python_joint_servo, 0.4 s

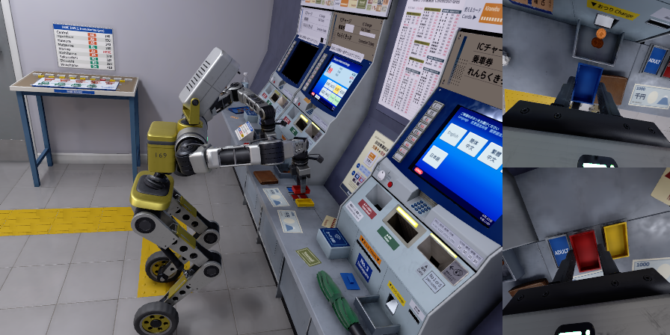R joints 110 22 -113 85 -80 70 -125, 531 -86 56, 21 2 -98, 9 -100 0, 41. L joints 116 43 -105 114 97 -82 75, 428 153 108, 21 2 -98, 9 -100 0, 41. Torso joints 238. Base. Camera 70 -1351 778, 16 88 -44, 99 -12 11
right.servo_j([1.912, 0.386, -1.974, 1.487, -1.400, 1.213, -2.190])
right.gripper.move(0.041)
left.servo_j([2.027, 0.744, -1.831, 1.997, 1.689, -1.432, 1.310])
left.gripper.move(0.041)
torso.move(0.238)
base.move(0.000, 0.000, 0.000)

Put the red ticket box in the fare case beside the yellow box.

right.servo_j([1.868, 0.382, -1.994, 1.491, -1.440, 1.170, -2.170])
right.gripper.move(0.039)
left.gripper.move(0.038)
